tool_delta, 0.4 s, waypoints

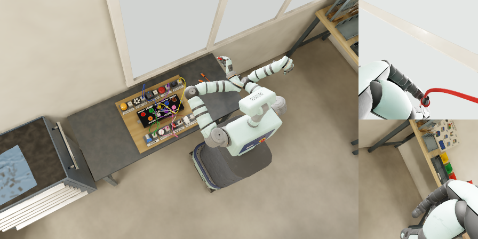R 896 1636 960, 16 97 -20, 79 0 61, 11, tips 13 23 104, 13 55 105, 5 37 62. L 378 1459 937, -52 44 73, 7 88 -48, 0, tips 7 -29 104, 13 -47 106, 6 -38 52. Base. Camera 2694, 7 94 33, 100 -7 0

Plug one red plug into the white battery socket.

R500500500500500500500t500500500i499501500m500500500 L493409433520508492499t507476490i504523489m500500500 B500500500
